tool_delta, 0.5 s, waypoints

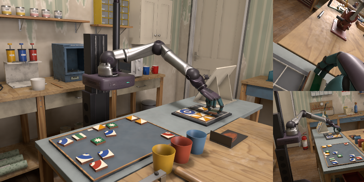R 456 400 1190, 18 98 1, 66 -11 -75, 43, tips 15 18 124, 24 75 125, 7 75 125, -10 43 56, -22 42 50. Base. Camera 1311, 1 24 97, 100 -3 0

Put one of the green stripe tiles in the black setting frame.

R499500512500499501485t500512498i499494499m500494499r500499500l500500500
